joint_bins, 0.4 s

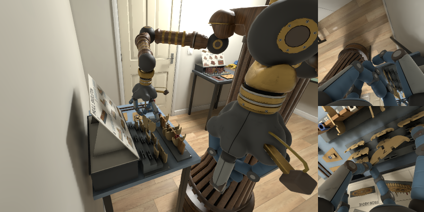R joints 41 94 -101 117 85 -84 57, 598 -144 200, 4 -10 -99, 94 34 1, 0, tips 0 -10 178, 124 0 172, 0 9 178, -124 0 174. L joints 73 93 -79 115 97 -99 -117, 580 412 355, -1 0 -100, 94 35 -1, 5, tips 0 18 167, -25 0 113, -1 -7 177, 15 0 151. Torso joints 385. Base. Camera 812 545 645, -36 -80 -49, -92 39 4

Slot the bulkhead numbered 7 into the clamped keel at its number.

137 129 128 150 122 130 85 0 128 128 128 123 128 130 128 128 128 128 128 128 128 128 128 128 127 128 128 5 128 127 127 128 128 128 128 128 128 128 128 128 129 128 128 128
